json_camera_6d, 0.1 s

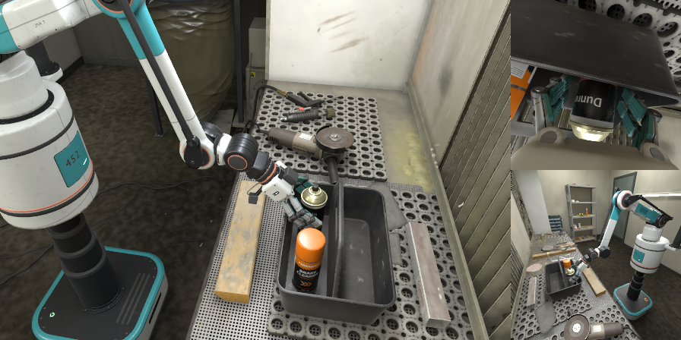R 153 104 987, 74 58 34, 17 -65 74, 96. Camera 866, 0 -75 -66
{"arm": {"position": [0.153, 0.104, 0.987], "rotation": [-0.652, 0.492, 0.577, 0.168, -0.648, 0.743], "gripper": 0.096}}

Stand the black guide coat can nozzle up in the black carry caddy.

{"arm": {"position": [0.142, 0.095, 0.982], "rotation": [-0.652, 0.492, 0.577, 0.168, -0.648, 0.743], "gripper": 0.096}}
